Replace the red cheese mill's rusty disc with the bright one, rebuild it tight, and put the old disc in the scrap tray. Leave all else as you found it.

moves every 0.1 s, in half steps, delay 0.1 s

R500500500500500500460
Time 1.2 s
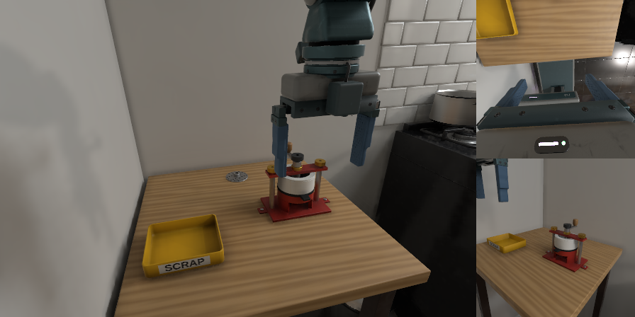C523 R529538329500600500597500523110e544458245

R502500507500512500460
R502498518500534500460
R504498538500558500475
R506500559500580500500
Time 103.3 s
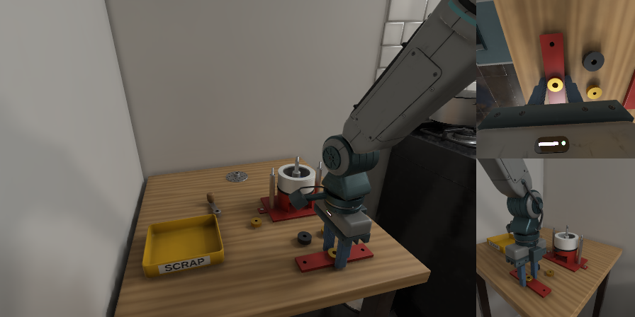C523 R546599345501600500477500597034e564473290

hold
hold
R500504500
R500502500500500500512
hold
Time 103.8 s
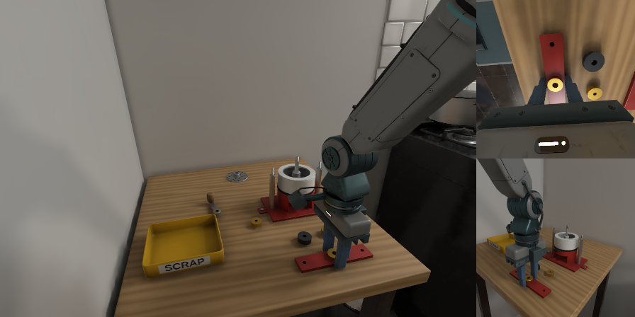C523 R546599345501600500477500597042e564473290

hold
hold
R500496500
R500476500
R500452500500500500540
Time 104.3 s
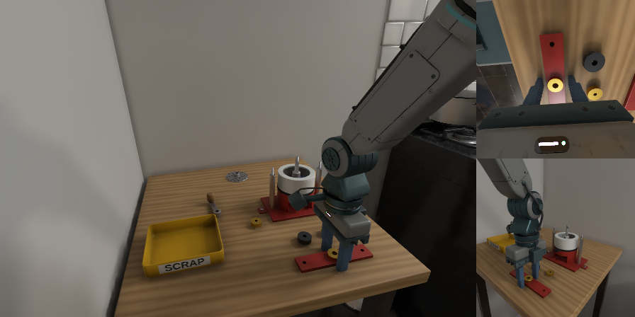C523 R546599345501600500477500597046e564473289

R500428506500500500540
R498414514500500500540
R496408529500500500524
R490408542
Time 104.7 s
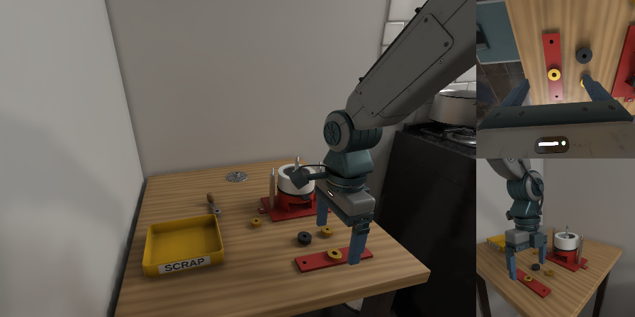C523 R546583347501600500477500597110e561468280

R486416557
R484424569
R483434579
R482442586
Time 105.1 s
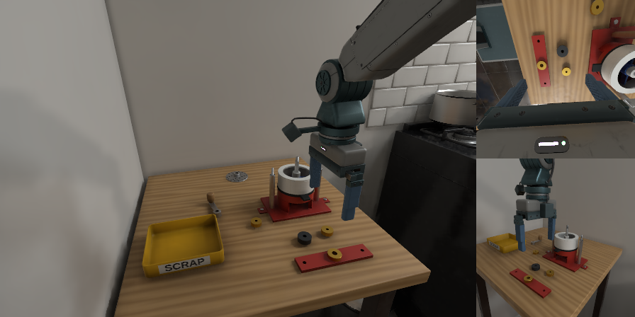C523 R543566359501600500477500597110e560469283

R480452592
R480462595
R477474598
R477486598
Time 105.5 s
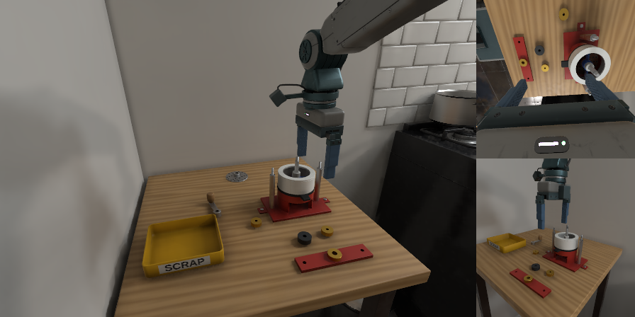C523 R539557378501600500477501597110e560477297

R481506582501500501500
R487526560
R493550532
R498566511e510524522
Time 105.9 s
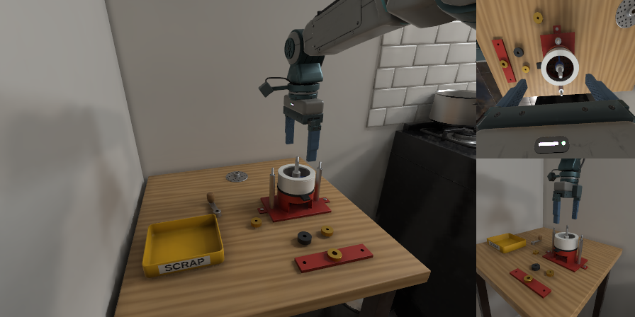C523 R535559393500600500477500597110e558487309

R500560500
R501538499
R500518500
hold
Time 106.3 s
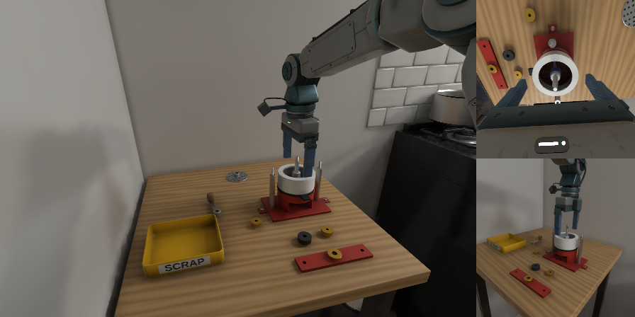C523 R535569393500600500477500597110e560489311

hold
hold
R501516499
R501532499
R501538499
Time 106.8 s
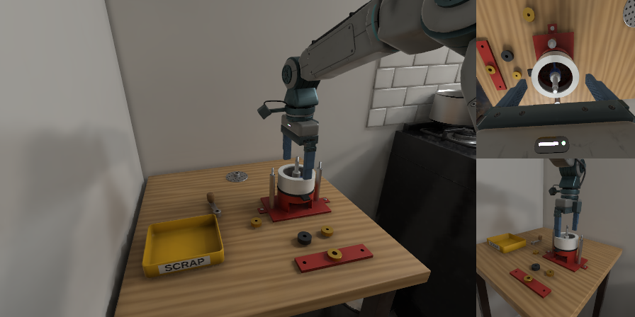C523 R535573393500600500477500597110e560490312

R500530500
R500518500
hold
hold
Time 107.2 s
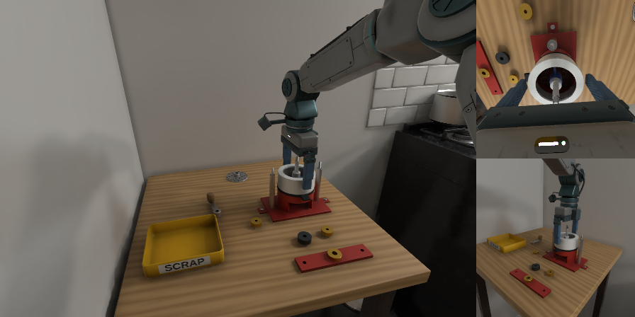C523 R535577393500600500477500597110e560491313

R500500500500500500475
R500500500
hold
hold
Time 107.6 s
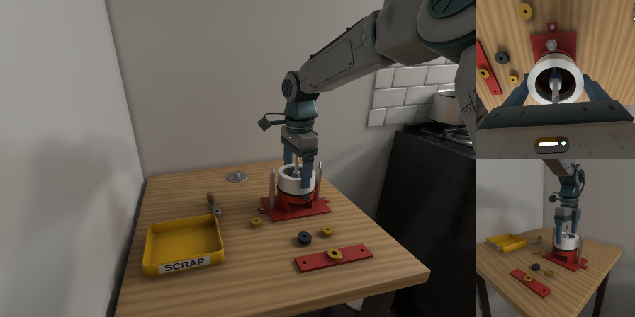C523 R535577393500600500477500597096e560491313

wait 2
R500486500
R500468500
R500438500
R500418500
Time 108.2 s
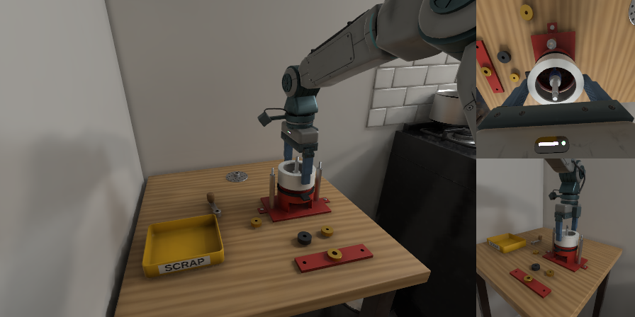C523 R535571393500600500477500597096e560490311

R500406500
R498412496
R489432479
R478456456
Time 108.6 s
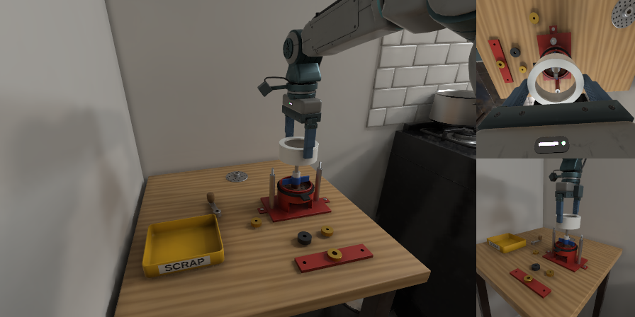C523 R534554392500600500477500597096e558485307

R465488428
R455514409
R449536401
R449546401
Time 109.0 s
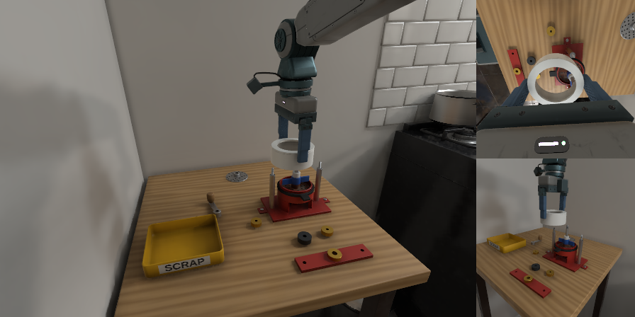C523 R526555375500600501477499597096e556475294

R452554404
R455558406
R454564411
R455568415
